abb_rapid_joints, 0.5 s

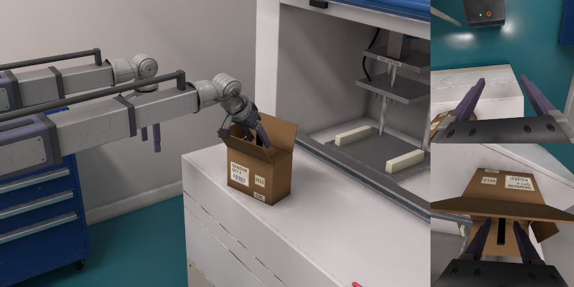R joints -5 152 151 7 -56 -13, 883 -72 165, 55 15 -82, -27 96 0, 50. L joints 0 86 119 0 -90 0, 656 167 122, 0 0 -100, 0 100 0, 80. Torso joints 896. Camera 120 -1094 792, 46 77 -45, 85 -53 -2
T_ROB_R: MoveAbsJ [-5.0,151.6,150.9,7.4,-55.5,-12.7], vmax, fine, tool0;
T_ROB_R: g_MoveTo 50.0;
T_ROB_L: MoveAbsJ [-0.3,86.4,119.0,-0.1,-90.0,0.4], vmax, fine, tool0;
T_ROB_L: g_MoveTo 80.0;
Set_torso [896.1];

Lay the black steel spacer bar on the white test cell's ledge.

T_ROB_R: MoveAbsJ [-5.6,168.7,168.0,4.1,-64.9,-10.0], vmax, fine, tool0;
T_ROB_R: g_MoveTo 32.0;
